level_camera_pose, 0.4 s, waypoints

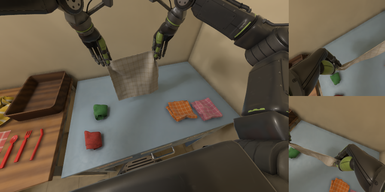R 49 259 444, -23 87 -44, -25 38 89, 0, tips 12 46 123, 21 49 125, 2 50 126, -13 47 121, -28 49 110. L -158 258 392, 29 91 -31, 25 -38 -89, 0, tips 11 -50 122, 22 -49 125, 2 -52 128, -13 -47 122, -27 -49 109. Base. Head -15 52. Camera 1371, 0 79 61, 100 0 0
R512565361477587456475538589000t500500500i500500500m500500500r500500500l500500500 L461565348529591469525462411000t500500500i500500500m500500500r500500500l500500500 B500500500 E500500

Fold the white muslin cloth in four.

R509567373476587457475537589000t510539475i497475487m504486492r500501500 L457567360529591471525463410000t510466477i496526486m504518489
